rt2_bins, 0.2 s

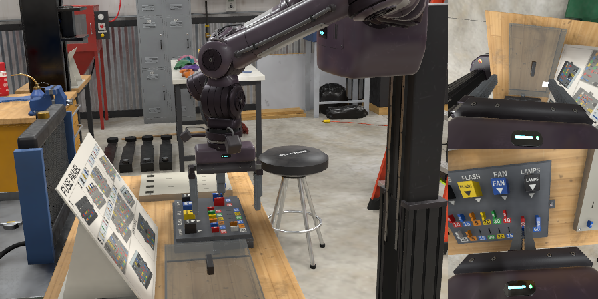R 406 -73 64, 0 -1 -100, -12 -99 1, 4. L 476 315 163, 0 0 -100, 99 -12 0, 110. Base. Camera 697 1354 565, -20 -94 -26, -98 22 -3

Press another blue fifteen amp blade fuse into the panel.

0 128 167 125 128 128 128 255 128 128 128 128 128 128 0 128 128 128
